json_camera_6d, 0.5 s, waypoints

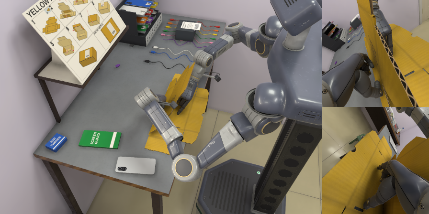R 102 -14 1381, -32 56 76, -31 70 -65, 74, tips 14 -14 122, 15 107 123, 6 43 74, -10 40 67, -21 39 60. L 1 29 1307, 5 67 74, -29 72 -63, 25, tips 16 -19 106, 16 -75 108, 6 -43 74, -10 -40 66, -22 -39 59. Base. Camera 1005, -2 -69 -73
{"right": {"position": [0.102, -0.014, 1.381], "rotation": [0.894, 0.445, 0.048, -0.312, 0.697, -0.646], "gripper": 0.074, "thumb": [0.014, -0.014, 0.122], "index": [0.015, 0.107, 0.123], "middle": [0.006, 0.043, 0.074], "ring": [-0.010, 0.040, 0.067], "little": [-0.021, 0.039, 0.060]}, "left": {"position": [0.001, 0.029, 1.307], "rotation": [0.957, 0.179, -0.230, -0.287, 0.718, -0.634], "gripper": 0.025, "thumb": [0.016, -0.019, 0.106], "index": [0.016, -0.075, 0.108], "middle": [0.006, -0.043, 0.074], "ring": [-0.010, -0.040, 0.066], "little": [-0.022, -0.039, 0.059]}, "base": [0.000, 0.000, 0.000]}

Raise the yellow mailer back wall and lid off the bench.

{"right": {"position": [0.099, -0.008, 1.393], "rotation": [0.897, 0.440, 0.034, -0.315, 0.692, -0.649], "gripper": 0.059, "thumb": [0.020, -0.008, 0.123], "index": [0.017, 0.109, 0.122], "middle": [0.006, 0.043, 0.074], "ring": [-0.010, 0.040, 0.067], "little": [-0.021, 0.038, 0.060]}, "left": {"position": [-0.047, 0.025, 1.311], "rotation": [0.918, 0.018, -0.397, -0.286, 0.724, -0.627], "gripper": 0.027, "thumb": [0.019, -0.017, 0.107], "index": [0.016, -0.075, 0.108], "middle": [0.006, -0.043, 0.074], "ring": [-0.010, -0.040, 0.066], "little": [-0.022, -0.039, 0.059]}, "base": [0.000, 0.000, 0.000]}
